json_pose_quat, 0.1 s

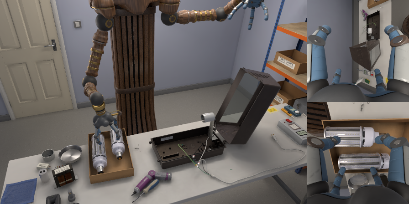R 595 -355 150, 2 14 -99, 64 -77 -9, 141, tips 0 -81 179, 80 0 179, 0 80 179, -80 0 179. L 523 597 807, 51 -51 -69, -78 -61 -13, 195, tips 0 110 179, 110 0 179, 0 -110 179, -110 0 179. Camera 1811 -452 1197, -79 26 -55, 31 95 1
{"right": {"position": [0.595, -0.355, 0.150], "rotation": [0.061, -0.939, -0.337, -0.035], "gripper": 0.141, "thumb": [0.000, -0.081, 0.179], "index": [0.080, 0.000, 0.179], "middle": [0.000, 0.080, 0.179], "ring": [-0.080, 0.000, 0.179]}, "left": {"position": [0.523, 0.597, 0.807], "rotation": [0.115, 0.816, -0.425, 0.374], "gripper": 0.195, "thumb": [0.000, 0.110, 0.179], "index": [0.110, 0.000, 0.179], "middle": [0.000, -0.110, 0.179], "ring": [-0.110, 0.000, 0.179]}}

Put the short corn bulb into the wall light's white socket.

{"right": {"position": [0.581, -0.337, 0.138], "rotation": [0.135, -0.931, -0.334, -0.065], "thumb": [0.000, -0.080, 0.179], "ring": [-0.081, 0.000, 0.179]}}
